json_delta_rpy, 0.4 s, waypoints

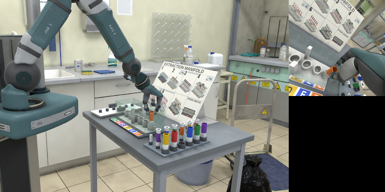R 355 415 100, -6 2 -100, 67 75 -3, 8, tips 16 30 124, 15 61 125, 7 45 63. Base. Camera 827 -632 464, -43 87 -25, 89 45 3

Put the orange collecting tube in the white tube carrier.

{"arm": {"position": {"x": -0.4, "y": -1.1, "z": -9.2}, "grip": 0.00, "thumb": {"thumb_x": 1.2, "thumb_y": 9.5, "thumb_z": -2.5}, "index": {"index_x": 1.1, "index_y": -9.1, "index_z": -2.9}, "middle": {"middle_x": 0.0, "middle_y": 0.1, "middle_z": 0.0}}, "base": {"forward": -0.1, "left": 0.0, "turn_left": 0.0}}
